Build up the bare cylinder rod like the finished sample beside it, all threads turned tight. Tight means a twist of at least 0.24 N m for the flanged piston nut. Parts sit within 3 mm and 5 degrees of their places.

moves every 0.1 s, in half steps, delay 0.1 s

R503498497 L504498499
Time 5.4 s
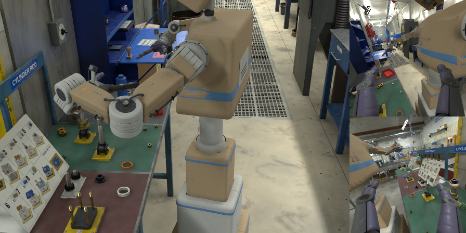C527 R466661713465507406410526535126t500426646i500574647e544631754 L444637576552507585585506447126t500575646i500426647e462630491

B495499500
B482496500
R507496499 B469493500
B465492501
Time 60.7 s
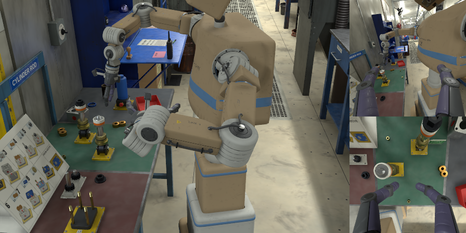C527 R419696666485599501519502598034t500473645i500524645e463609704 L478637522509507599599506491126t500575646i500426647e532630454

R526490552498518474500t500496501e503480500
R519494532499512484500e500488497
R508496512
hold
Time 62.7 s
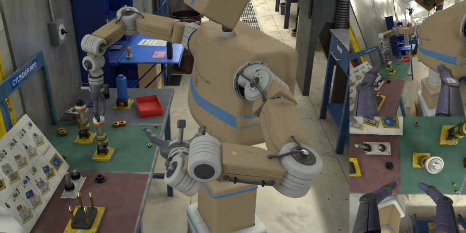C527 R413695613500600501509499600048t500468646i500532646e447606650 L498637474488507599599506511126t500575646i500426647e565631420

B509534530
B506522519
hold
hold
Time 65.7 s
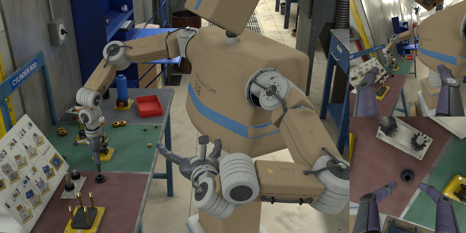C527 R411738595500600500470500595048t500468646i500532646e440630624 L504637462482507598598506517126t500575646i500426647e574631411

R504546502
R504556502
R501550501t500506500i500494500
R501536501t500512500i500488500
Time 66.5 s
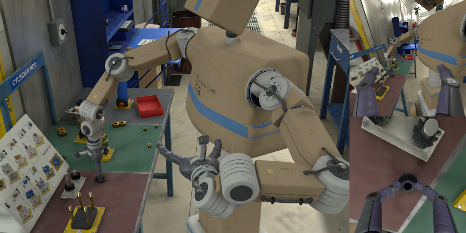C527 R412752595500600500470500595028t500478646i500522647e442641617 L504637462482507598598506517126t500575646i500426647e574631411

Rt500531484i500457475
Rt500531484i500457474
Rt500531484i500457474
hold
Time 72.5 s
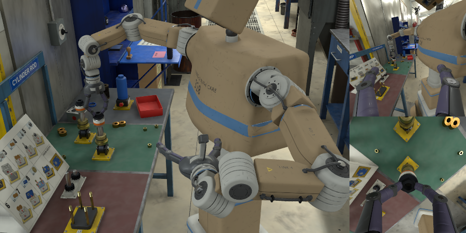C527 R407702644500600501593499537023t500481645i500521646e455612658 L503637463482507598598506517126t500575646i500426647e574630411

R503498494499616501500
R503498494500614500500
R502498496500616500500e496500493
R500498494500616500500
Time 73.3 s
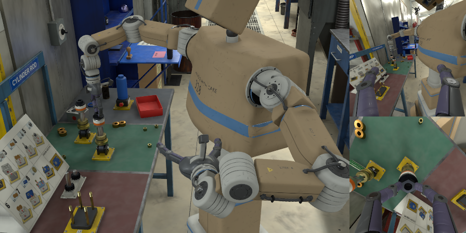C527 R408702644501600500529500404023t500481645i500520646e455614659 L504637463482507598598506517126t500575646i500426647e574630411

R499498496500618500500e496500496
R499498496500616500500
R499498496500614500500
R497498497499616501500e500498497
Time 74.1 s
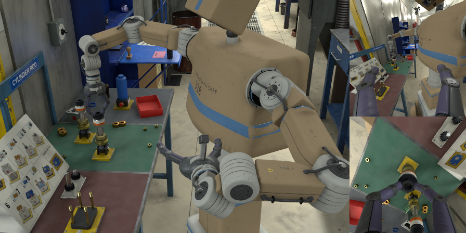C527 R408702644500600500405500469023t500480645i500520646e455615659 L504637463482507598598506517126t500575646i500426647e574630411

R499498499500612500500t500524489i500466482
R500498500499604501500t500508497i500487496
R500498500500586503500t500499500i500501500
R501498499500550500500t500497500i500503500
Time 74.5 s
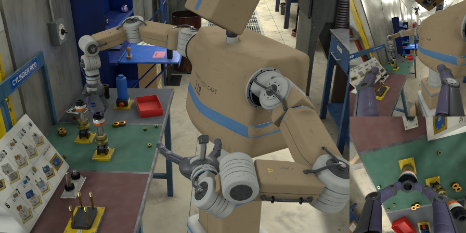C527 R408702644500600500413500549026t500479646i500521646e455615659 L504637463482507598598506517126t500575646i500426647e574630411

R501498499500520500500t500496500i500505500
Rt500494500i500506500
hold
hold
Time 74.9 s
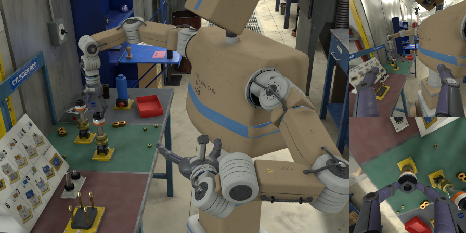C527 R407702643500600500417500556038t500472646i500527646e455615659 L503637463482507598598506517126t500575646i500426647e574630411

hold
R503498500500468500500
R503498500500436500500
R503496500500410500500e496492493
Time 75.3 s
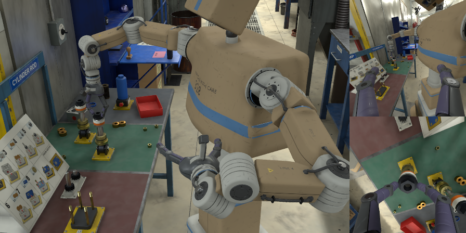C527 R407702643500600500410500544040t500471646i500528646e455615659 L504637463482507598598506517126t500575646i500426647e574630411

R503496500500396500500
R503496500500390500500
R503498500500388500500e495490494
R503498500500388500500
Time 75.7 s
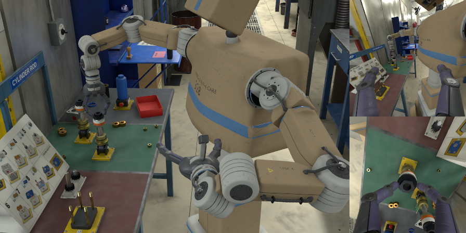C527 R408702643500600500407500464040t500471646i500528646e455613659 L504637463482507598598506517126t500575646i500426647e574630411

R503496500500386500500
R503496500500386500500
R503496500500388500500
R503498500500388500500e493486490
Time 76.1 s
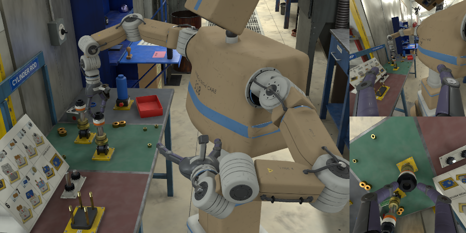C527 R407702643500600500462500408040t500471646i500528646e455612658 L503637463482507598598506517126t500575646i500426647e574630411

R503498500500390500500
R501496501500388500500
R503496500500388500500
R503496500500388500500
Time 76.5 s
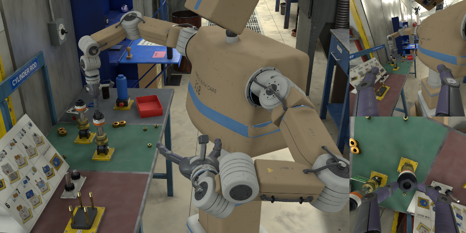C527 R407702644500600500539500408040t500471646i500528646e454610658 L503637463482507598598506517126t500575646i500426647e574630411

R503498500500390500500e497506497
R503498500500386500500
R504498502500388500500
R501496501500388500500
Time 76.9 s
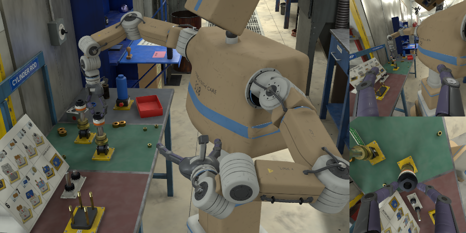C527 R407702643500600500592500462040t500471646i500528646e455610658 L503637463482507598598506517126t500575646i500426647e574631411

R503496500500386500500
R503496500500386500500e496504496
R503496500500388500500
R504498502500388500500
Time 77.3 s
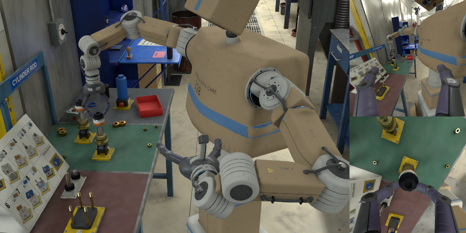C527 R407702644500600501591500540040t500471646i500528646e455610658 L503637463482507598598506517126t500575646i500426647e574630411

R503498500500390500500
R503498500500388500500t500508498i500489497e497502497
R501496499500388500500t500504500i500496500
R501496501500398500500t500504501i500502501
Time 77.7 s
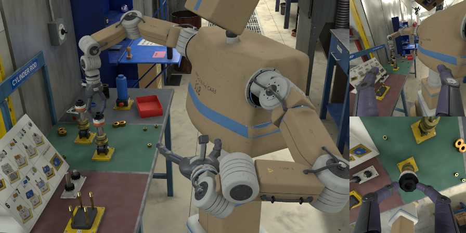C527 R408702644500600501536499593032t500476645i500525645e455610658 L504637463482507598598506517126t500575646i500426647e574631411

R500496500499424501500t500502501
R503498500500482500500t500501500i500498500
R503498500500544500500t500513495i500478493
R503496500500586500500t500502500i500496500
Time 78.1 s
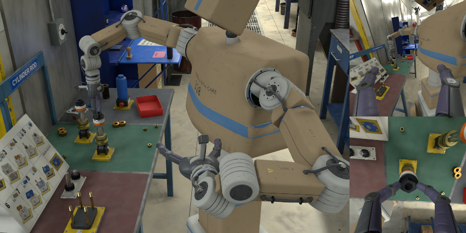C527 R407702643500600501519499598027t500480645i500523646e455609658 L503637463482507598598506517126t500575646i500426647e574630411

R503496500500604500500t500503500i500495499
R504496499500612500500t500515494i500477491
R504498499500610500500t500527487i500461480
R504498499500612500500t500528485i500459477
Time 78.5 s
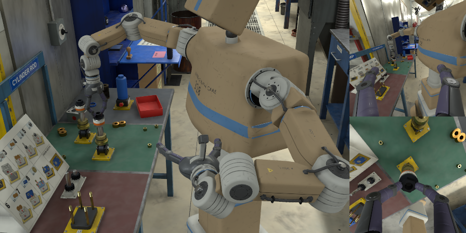C527 R407702644500600501575500566025t500481645i500522646e455611658 L503637463482507598598506517126t500575646i500426647e574630411

R504496499500612500500t500527487i500460479
R503496497500612500500t500526488i500462480
R503496497500612500500t500525488i500463481
R504496496500614500500t500524489i500464482
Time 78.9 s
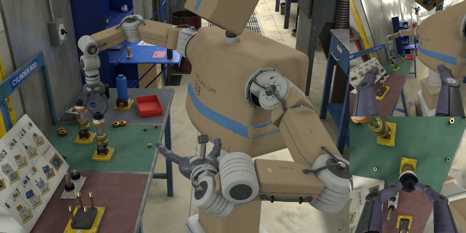C527 R407702644501600500598499482024t500481645i500522646e455614658 L503637463482507598598506517126t500575646i500426647e574630411

R503496494501612501500i500465483e496502498
R503496494500612500500
R503496494500612500500t500523490i500466484e496496493
R502496496500612500500i500467484
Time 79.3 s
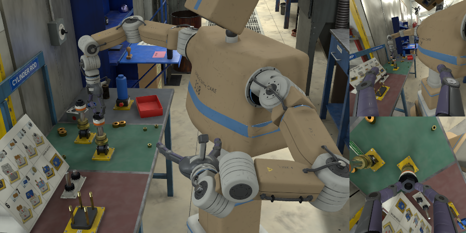C527 R408702644501600500556500417024t500481645i500521646e455614659 L503637463482507598598506517126t500575646i500426647e574630411

R500496494500612500500e494494497
R500496494499612501500t500522490i500469485
R500496494500612503500
R500496494501610501500t500522491i500470487e497500497
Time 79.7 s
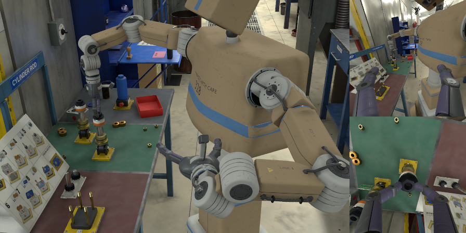C527 R408702644501600500490500400024t500480645i500521646e455614659 L504637463482507598598506517126t500575646i500426647e574630411

R499496496500612500500t500521491i500471487
R499496496499612501500
R499498496499610501500t500521491i500472488e499498499
R499498496499612501500
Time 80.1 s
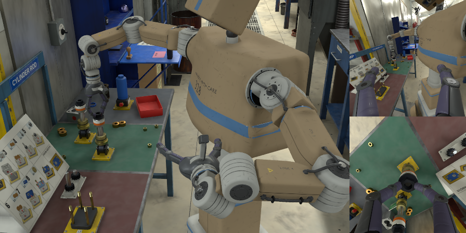C527 R408702644501600500417501445024t500480645i500521646e455615659 L504637463482507598598506517126t500575646i500426647e574630411

R499496496500612503500t500520492i500474489
R497498497501614501500e497502497
R499498499500608500500t500515494i500480492e494494497
R499496499499600501500t500505498i500493498
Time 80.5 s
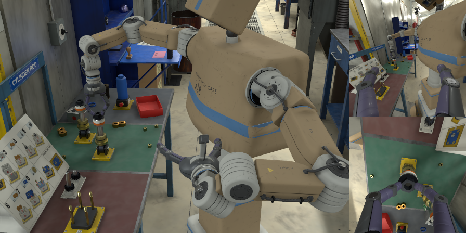C527 R408702644501600500402501521025t500480645i500521646e455614659 L504637463482507598598505517126t500575646i500426647e574631411

R499498499500582503500t500499500i500501500
R499498499500548503500t500497500i500503500
R501498499500518500500t500496500i500505500
R503496500500504500500t500495500i500506500
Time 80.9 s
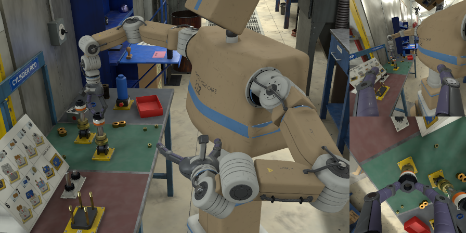C527 R407702643500600500417500556032t500475646i500524646e455615659 L503637463482507598598506517126t500575646i500426647e574630411

R503496500t500495500i500504501
Rt500497500
R503498500500494500500t500499500
R503498500500466500500
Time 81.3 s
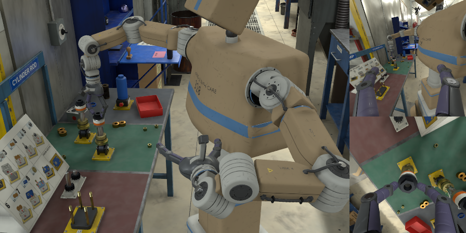C527 R407702643500600500417500556040t500471646i500528647e455615659 L504637463482507598598506517126t500575646i500426647e574630411

R503498500500436500500
R503496500500408500500
R503496500500392500500e496488496
R503498500500386500500
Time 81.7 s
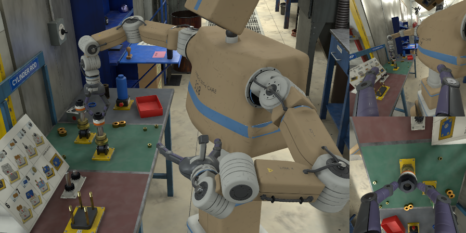C527 R407702644500600500400500500040t500471646i500528647e455614659 L503637463482507598598506517126t500575646i500426647e574630411

R503496500500386500500
R503496500500386500500
R503498500500384500500e493488490
R503498500499384499500
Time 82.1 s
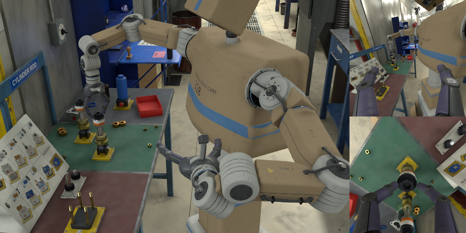C527 R407702644500600500424500435040t500471646i500528647e455613659 L504637463482507598598506517126t500575646i500426647e574631411

R501496501500384500500
R503498500500384500500
R503498500500384500500
R503496500500384500500
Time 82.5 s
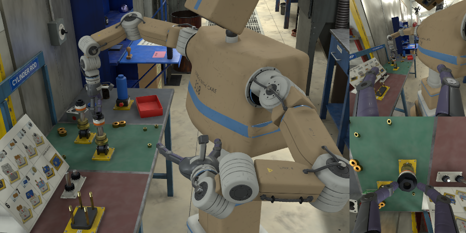C527 R407702643501600500505500400040t500471646i500528647e454610658 L503637463482507598598506517126t500575646i500426647e574630411

R503496500500384500500
R503498500500384500500e497502497
R503498500500386500500
R503498500500384500500
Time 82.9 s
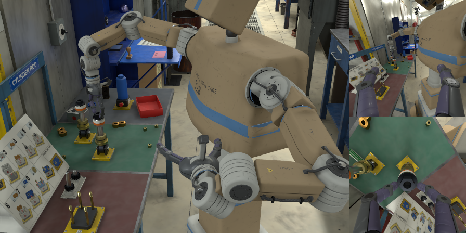C527 R408702644501600500576500436040t500471646i500528647e454610658 L503637463482507598598506517126t500575646i500426647e574630411

R501496499500384500500
R503496500500384500500e497500497
R503496500500386500500
R504498502500386500500
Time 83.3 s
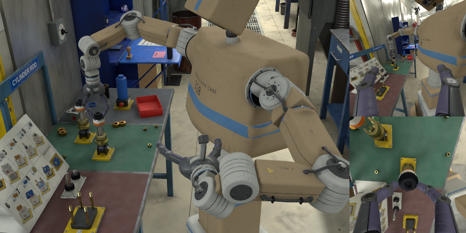C527 R407702643500600501599500512040t500471646i500528647e454610658 L503637463482507598598506517126t500575646i500426647e574630411

R503498500500384500500e497504497
R501496501500386500500
R501498501500384500500i500499500
R503496500500386500500t500507498i500489497e497502497
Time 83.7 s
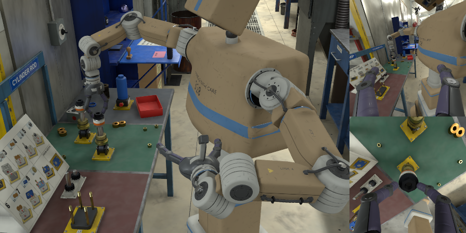C527 R407702644500600501559499581040t500471646i500528647e454610658 L503637463482507598598506517126t500575646i500426647e574631411

R503496500500386500500t500504500i500495500
R503498500500398500500t500504500i500501500
R501498499497422500500t500502501
R503496500500480500500t500503501i500502500
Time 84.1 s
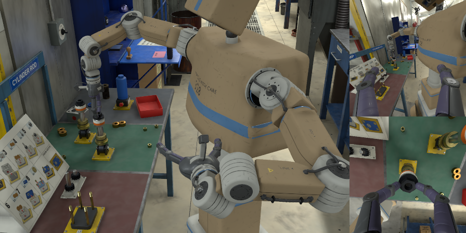C527 R407702643500600500492500600033t500476646i500526646e455610658 L503637463482507598598506517126t500575646i500426647e574631411

R503496500500544500500t500505498i500488497
R503498500500588500500t500517493i500469489
R503498500500610500500t500501500i500499500
R503498500500614500500t500512496i500483494
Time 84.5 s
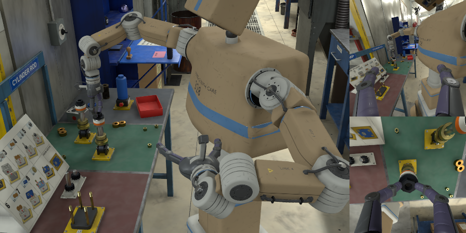C527 R407702644500600500541500591026t500480645i500523646e455611658 L503637463482507598598506517126t500575646i500426647e574631411

R504498499500614500500t500524490i500467484
R504498499500616500500t500531484i500457475
R504496499500618500500t500528485i500458476
R506496497500616500500t500527486i500459478
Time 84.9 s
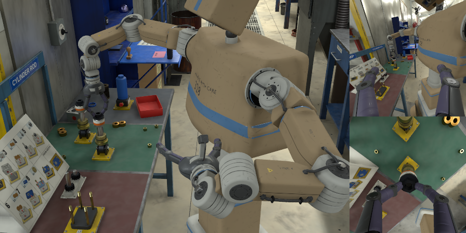C527 R407702644500600500595500533024t500482645i500522645e455613659 L503637463482507598598506517126t500575646i500426647e574631411

R504496496500614500500t500526487i500461480
R504496496500616500500t500525488i500462481e496504496
R503496494500614500500i500463482
R503496494500616500500t500524489i500464482e494496497
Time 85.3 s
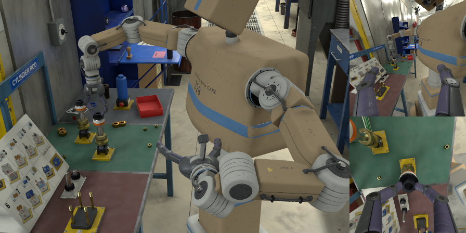C527 R407702644500600500588500453024t500482645i500522646e455615659 L503637463482507598598506517126t500575646i500426647e574630411

R503496494500612500500i500465483
R502496493500614500500
R502496493500614500500t500523489e496498496
R502496493499614501500t500523490i500466484
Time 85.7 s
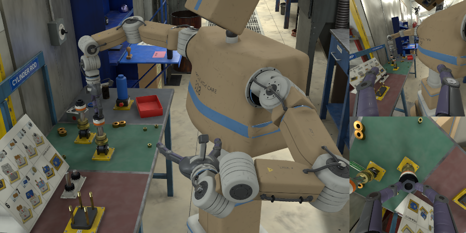C527 R408702644501600500527500404024t500481645i500522646e455615659 L504637463482507598598506517126t500575646i500426647e574630411

R499496493499614501500
R499498493500618500500t500523490i500468485e495500494
R497498494500618500500i500469486
R497496494500616503500t500522491i500470487e500498497
